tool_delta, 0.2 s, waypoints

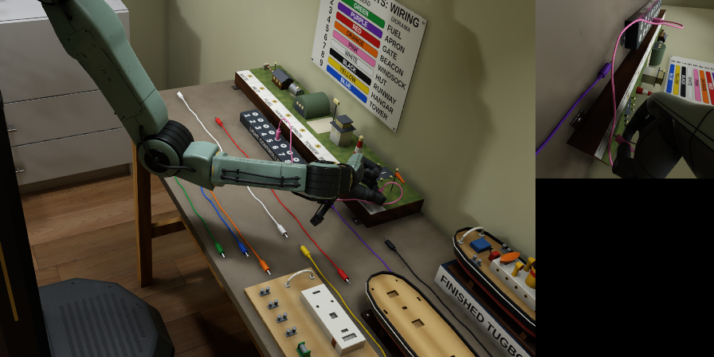R 363 848 1098, 88 46 11, -15 6 99, 0, tips 24 42 128, 25 66 130, 8 54 76, -14 52 68. Base. Camera 916, 6 60 79, 99 -10 0

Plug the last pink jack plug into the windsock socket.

R506500498500500500500t504515493i504485490m500500500r500499500 B500500500
